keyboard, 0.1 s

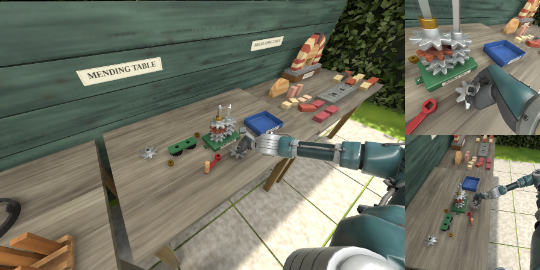R 176 537 484, -41 89 16, 36 -1 93, 13, tips 15 27 124, 15 66 125, 7 45 63, -10 43 56, -22 42 51. Base. Head -23 42. Camera 576, 0 68 74, 100 0 0

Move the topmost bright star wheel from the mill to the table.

> f4 w1 x12
